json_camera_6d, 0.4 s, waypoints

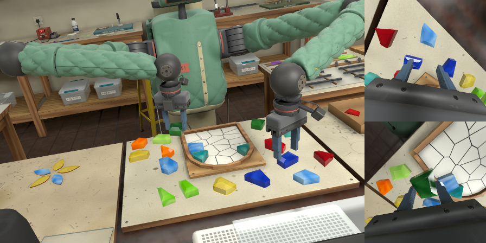R -21 16 1091, 12 90 43, 95 3 -32, 51. L 292 80 896, 13 89 44, -83 34 -45, 59. Camera 1371, -13 -89 -43
{"right": {"position": [-0.021, 0.016, 1.091], "rotation": [0.302, -0.444, 0.844, 0.946, 0.025, -0.324], "gripper": 0.051}, "left": {"position": [0.292, 0.080, 0.896], "rotation": [0.544, 0.305, -0.781, -0.829, 0.335, -0.447], "gripper": 0.059}}

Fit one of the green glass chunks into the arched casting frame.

{"right": {"position": [0.025, -0.003, 1.137], "rotation": [0.516, -0.432, 0.740, 0.848, 0.133, -0.513], "gripper": 0.041}, "left": {"position": [0.328, 0.103, 0.858], "rotation": [0.556, 0.292, -0.778, -0.821, 0.337, -0.460], "gripper": 0.059}}
